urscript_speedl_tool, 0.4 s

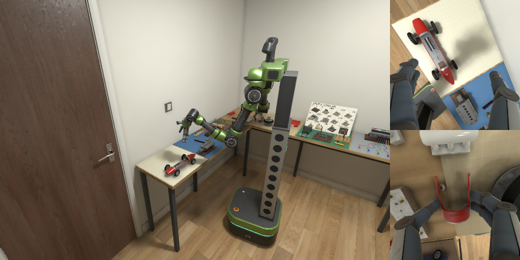R 748 957 2272, 3 100 -3, 74 -4 -67, 51, tips 0 -34 145, 12 34 147, -12 34 147. L -122 732 1454, -32 95 1, -29 -11 95, 126, tips 0 75 145, 12 -74 147, -12 -74 147. Base. Camera 1786, -1 42 91, 100 3 0

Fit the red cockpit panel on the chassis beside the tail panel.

speedl(in_tool([-0.021, -0.001, -0.162, 0.30, 0.41, 0.03]), a=5) # right
rq_move(182) # right
set_thumb([0.000, 0.000, 0.000]) # right
set_index([0.000, 0.000, 0.000]) # right
set_middle([0.000, 0.000, 0.000]) # right
speedl(in_tool([0.000, 0.000, 0.000, 0.00, 0.00, 0.00]), a=5) # left
rq_move(0) # left
set_thumb([0.000, 0.000, 0.000]) # left
set_index([0.000, 0.000, 0.000]) # left
set_middle([0.000, 0.000, 0.000]) # left
set_base([0.000, 0.000, 0.000])
